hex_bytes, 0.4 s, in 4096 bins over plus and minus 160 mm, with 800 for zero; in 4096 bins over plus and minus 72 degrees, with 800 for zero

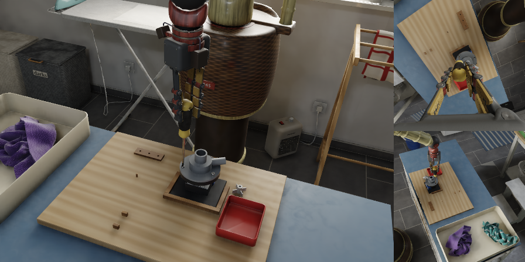R -6 476 737, 0 100 0, 71 0 71, 31. Camera 759, 2 59 81, 100 -4 0

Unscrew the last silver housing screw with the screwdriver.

81784D80180380724AFFC
